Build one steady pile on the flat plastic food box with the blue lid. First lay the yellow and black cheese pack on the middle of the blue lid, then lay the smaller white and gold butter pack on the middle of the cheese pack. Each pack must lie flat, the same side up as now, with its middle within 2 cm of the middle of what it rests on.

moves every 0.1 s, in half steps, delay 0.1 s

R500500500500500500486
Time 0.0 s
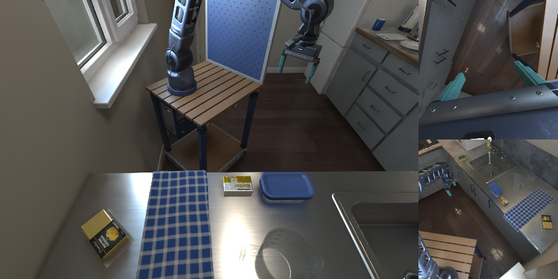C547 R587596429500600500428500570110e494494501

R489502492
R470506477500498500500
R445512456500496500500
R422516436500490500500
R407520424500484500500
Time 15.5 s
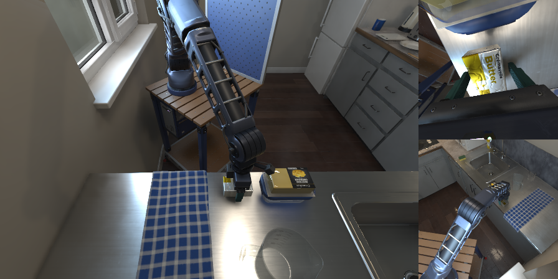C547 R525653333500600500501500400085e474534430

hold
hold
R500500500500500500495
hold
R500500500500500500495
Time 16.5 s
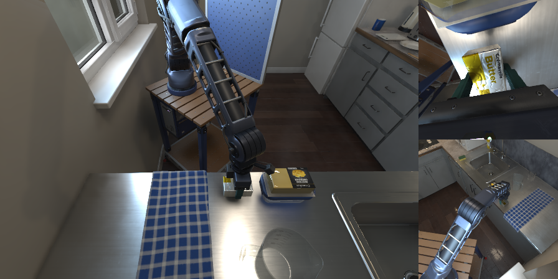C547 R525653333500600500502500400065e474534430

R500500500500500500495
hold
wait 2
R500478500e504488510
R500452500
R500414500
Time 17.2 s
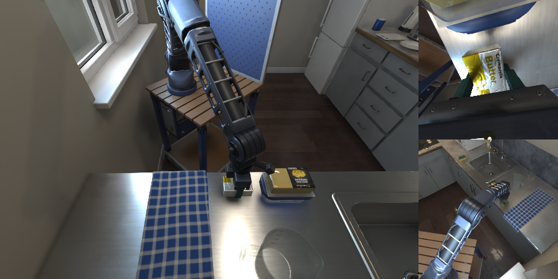C547 R525652333500600500502500400061e474533431

R501388499
R508372500
R518368498500502500500
R535370498
R555380495
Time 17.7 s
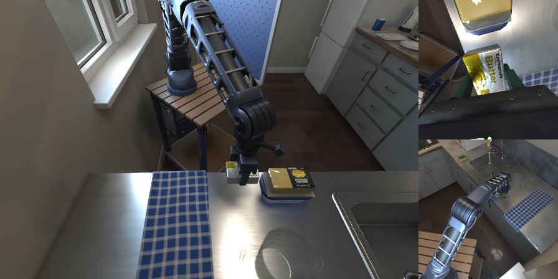C547 R526631333500600500501500400061e474526437

R582404493
R604430490
R623464488
R627488486
R624516486
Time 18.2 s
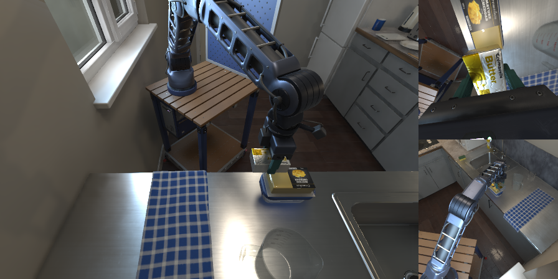C547 R546612331500600500501500400061e482528437

R613536489
R582548493
R548550496
R518536498
hold
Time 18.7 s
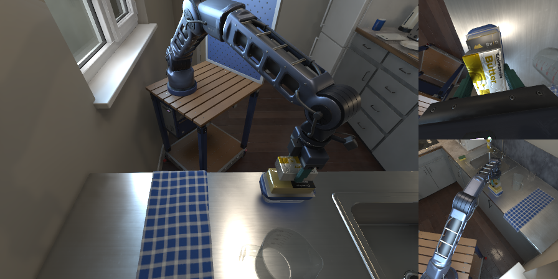C547 R565620329499600500501500400061e495540431

hold
R500498500
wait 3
R500512500
R500524500
R500530500
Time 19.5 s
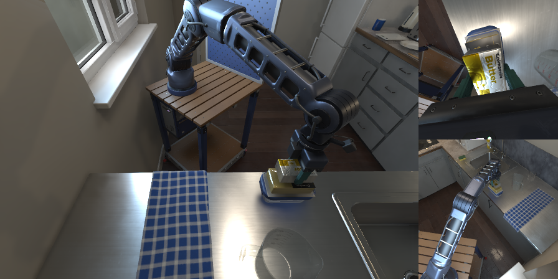C547 R565622329500600500501500400061e496541431

R500522500
R500512500
hold
hold
R500504500500500500524
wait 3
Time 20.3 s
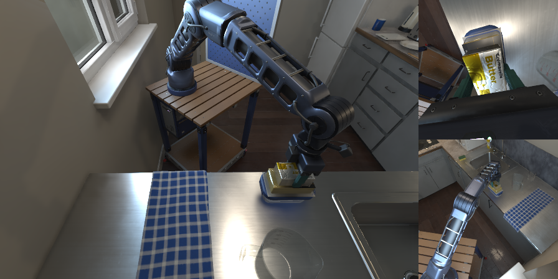C547 R565626329500600500501500400061e496542430

hold
hold
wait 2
R500486500
R500464500
R497434506
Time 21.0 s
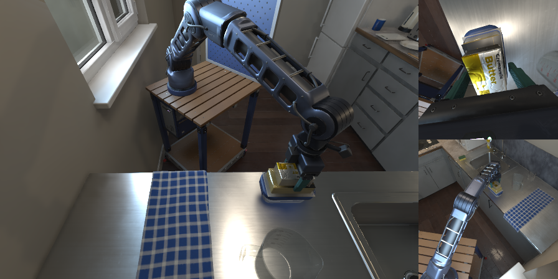C547 R565626329500600500501500400085e496542430

R493408513
R485394527
R475394543
R471408553
R473430551
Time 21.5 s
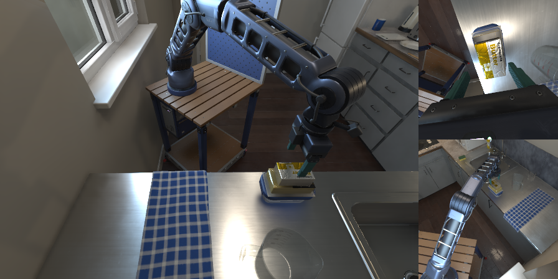C547 R564611332500600500501500400085e493534435

R480456539
R488476521
hold
hold
hold
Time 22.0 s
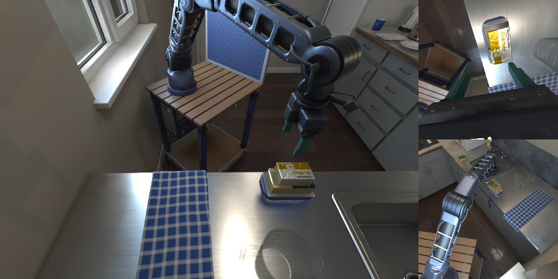C547 R559599340500600500501500400085e488525442

hold
hold
hold
hold
hold
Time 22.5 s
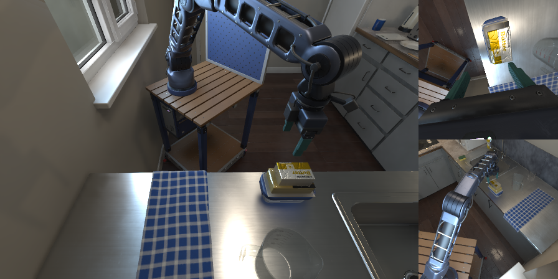C547 R559599340500600500501500400085e488525442

hold
hold
hold
hold
hold
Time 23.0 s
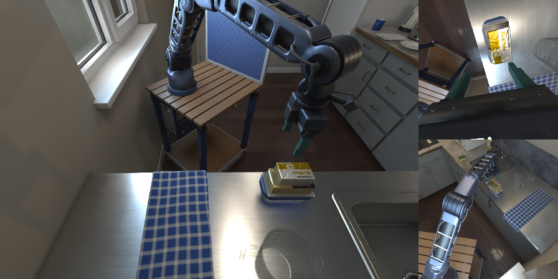C547 R559599340500600500501500400085e488525442

done
